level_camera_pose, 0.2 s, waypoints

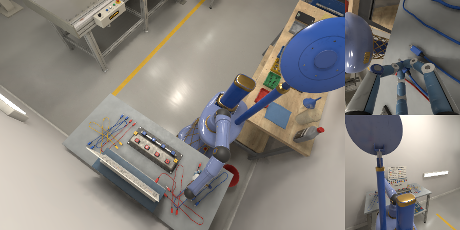R 328 1276 55, 54 68 49, -50 73 -46, 4, tips 0 -6 143, 12 4 145, -12 3 145. Base. Camera 1315, 7 92 38, 100 -7 0
R582819264554568549450573454004t500500500i500500500m500500500 B500500500

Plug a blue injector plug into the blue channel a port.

R578807263565573522435568467019t500516489i469487477m532487476
